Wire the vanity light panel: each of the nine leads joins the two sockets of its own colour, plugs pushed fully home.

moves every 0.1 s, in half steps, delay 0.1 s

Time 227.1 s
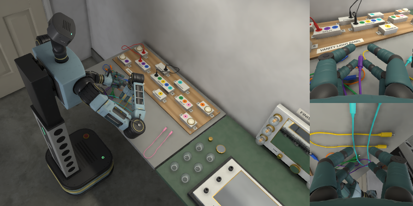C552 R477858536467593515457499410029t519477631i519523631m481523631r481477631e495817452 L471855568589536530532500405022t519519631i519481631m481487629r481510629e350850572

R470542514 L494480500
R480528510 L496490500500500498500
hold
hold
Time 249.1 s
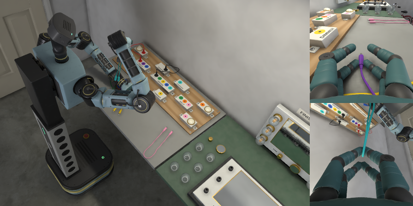C552 R479749532509573568401500514000t519498631i519507633m481504632r481495632e505768459 L499871545575526439437500423021t519519631i519482631m481488629r481511629e403816614

hold
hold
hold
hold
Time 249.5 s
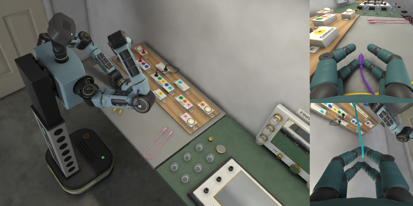C552 R479749532509573568401500514000t519498631i519507633m481504632r481495632e505768459 L499871545575526439437500423021t519519631i519482631m481488629r481511629e403816614

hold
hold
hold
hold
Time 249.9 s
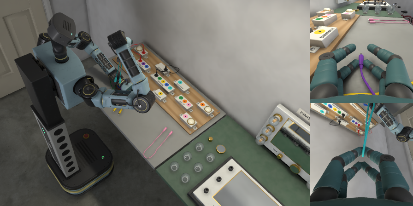C552 R479749532509573568401500514000t519498631i519507633m481504632r481495632e505768459 L499871545575526439437500423021t519519631i519482631m481488629r481511629e403816614

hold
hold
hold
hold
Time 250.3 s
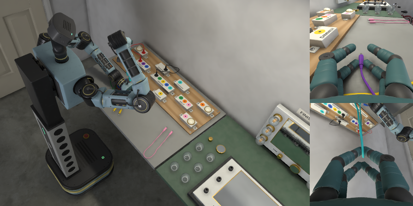C552 R479749532509573568401500514000t519498631i519507633m481504632r481495632e505768459 L499871545575526439437500423021t519519631i519482631m481488629r481511629e403816614

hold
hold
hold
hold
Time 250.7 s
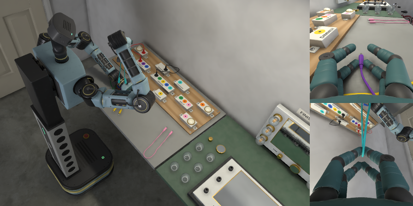C552 R479749532509573568401500514000t519498631i519507633m481504632r481495632e505768459 L499871545575526439437500423021t519519631i519482631m481488629r481511629e403816614

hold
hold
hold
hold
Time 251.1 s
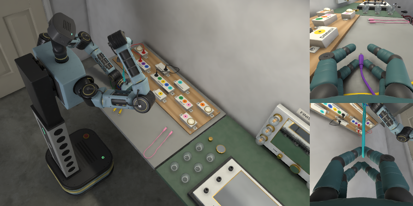C552 R479749532509573568401500514000t519498631i519507633m481504632r481495632e505768459 L499871545575526439437500423021t519519631i519482631m481488629r481511629e403816614

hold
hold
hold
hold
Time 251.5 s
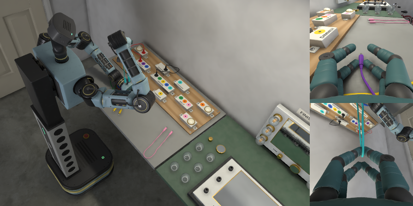C552 R479749532509573568401500514000t519498631i519507633m481504632r481495632e505768459 L499871545575526439437500423021t519519631i519482631m481488629r481511629e403816614

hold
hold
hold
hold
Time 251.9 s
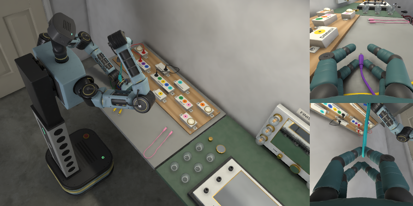C552 R479749532509573568401500514000t519498631i519507633m481504632r481495632e505768459 L499871545575526439437500423021t519519631i519482631m481488629r481511629e403816614

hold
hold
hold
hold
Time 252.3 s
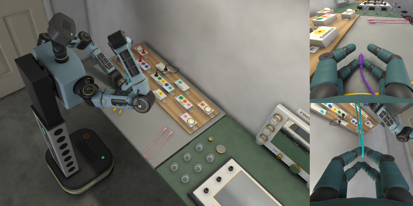C552 R479749532509573568401500514000t519498631i519507633m481504632r481495632e505768459 L499871545575526439437500423021t519519631i519482631m481488629r481511629e403816614

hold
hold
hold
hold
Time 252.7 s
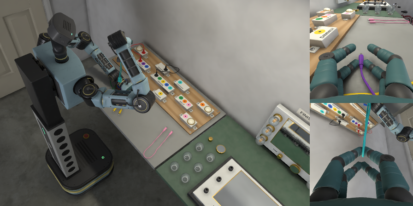C552 R479749532509573568401500514000t519498631i519507633m481504632r481495632e505768459 L499871545575526439437500423021t519519631i519482631m481488629r481511629e403816614

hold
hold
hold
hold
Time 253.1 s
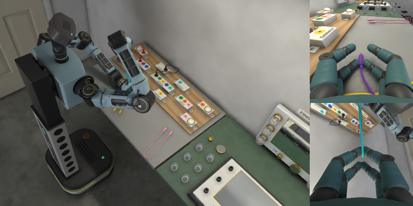C552 R479749532509573568401500514000t519498631i519507633m481504632r481495632e505768459 L499871545575526439437500423021t519519631i519482631m481488629r481511629e403816614

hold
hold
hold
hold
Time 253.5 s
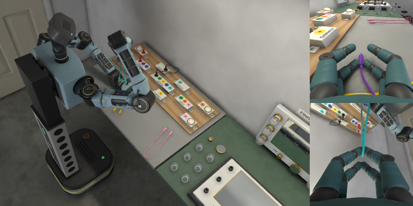C552 R479749532509573568401500514000t519498631i519507633m481504632r481495632e505768459 L499871545575526439437500423021t519519631i519482631m481488629r481511629e403816614

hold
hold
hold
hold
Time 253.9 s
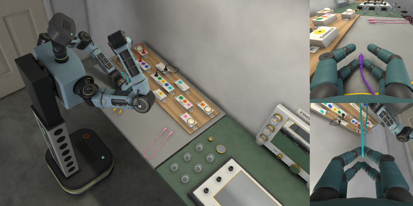C552 R479749532509573568401500514000t519498631i519507633m481504632r481495632e505768459 L499871545575526439437500423021t519519631i519482631m481488629r481511629e403816614

R502502498
R510508496498498500500e496508478
R524520492494494500500e492514462
R540530486492490500500e489524454
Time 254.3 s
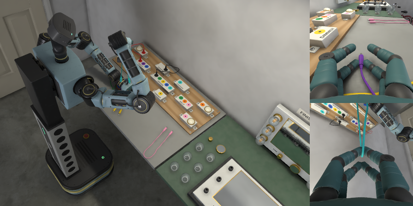C552 R480750532509573567401500513000t519498631i519507633m481504632r481495632e505769456 L499871545575526439437500423021t519519631i519482631m481488629r481511629e403816614

R558542479490488502500e487536450
R576552475488486502500e485542450
R588560471486484500500e481540448
R594566469484482498500e479536450
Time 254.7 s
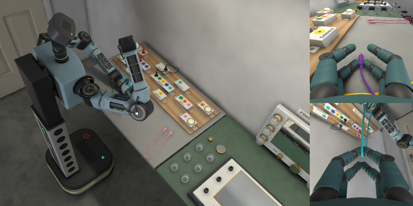C552 R489757529504577564400499507000t519498631i519507633m481504632r481495632e503774449 L499871545575526439437500423021t519519631i519482631m481488629r481511629e403816614

R598568469482482498500
R598570469482480498500
R600570469482480498500
R598572469484480496500
